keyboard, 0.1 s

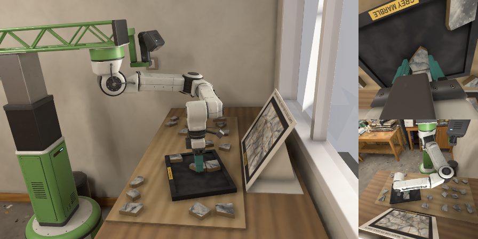R 38 560 979, 0 100 0, -3 0 100, 52. Base. Camera 605, -3 35 94, 100 7 0

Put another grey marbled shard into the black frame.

> z15
